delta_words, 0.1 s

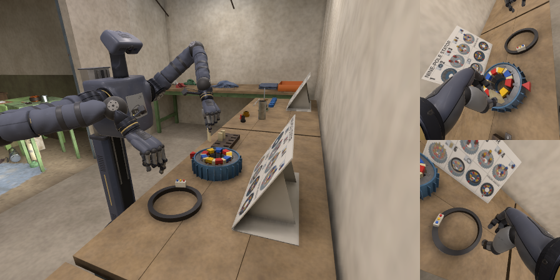R -189 338 635, 0 100 0, 93 0 -37, 18, tips 15 23 124, 15 70 126, 7 44 74, -10 41 66, -21 39 59. L -17 331 1006, 1 100 -3, -28 3 96, 10, tips 15 -30 124, 15 -63 125, 6 -45 62, -10 -43 56, -22 -41 51. Base. Camera 505, -1 36 93, 100 4 0

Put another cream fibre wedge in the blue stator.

R right 0 tipaway 0 close 1t500501500i500499500m500500500r500500499l500500499 L left 5 down 1 near 11 ccw 9 close 10t501486496i503513496m500501501r500500500l501501501 B500500500
